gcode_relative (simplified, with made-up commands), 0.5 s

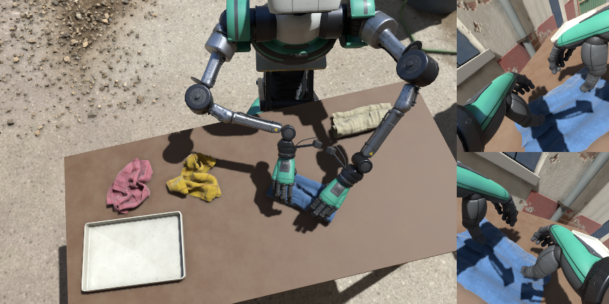R 581 -35 861, 34 11 -93, 92 -27 30, 64, tips 15 7 125, 21 86 125, 4 86 125, -13 87 121, -28 89 109. L 628 55 859, 12 -33 -94, -77 57 -30, 66, tips 15 -6 124, 21 -88 125, 4 -88 125, -13 -88 122, -27 -87 109. Base. Camera 1014 -164 2154, -42 -7 -91, 0 100 -7

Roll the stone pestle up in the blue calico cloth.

T1 G91 G1 X-0.5 Y0.7 Z-3.6 A0.3 B0.2 C-0.4 S64.3
T2 G91 G1 X0.2 Y0.1 Z-3.3 A0.1 B-0.1 C-0.2 S66.7
